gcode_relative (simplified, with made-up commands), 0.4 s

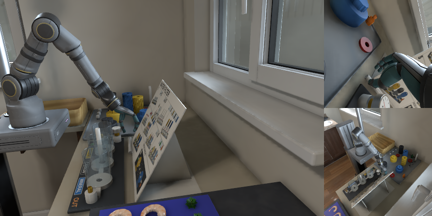R 464 8 46, 0 -25 -97, 100 0 0, 32, tips 12 17 105, 17 61 105, 3 61 105. Base. Camera 484 -1009 449, 12 95 -29, 99 -14 -5

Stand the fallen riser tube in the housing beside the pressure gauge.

G91 G1 X-0.7 Y-1.2 Z-0.7 A0.0 B0.0 C0.0 S31.9
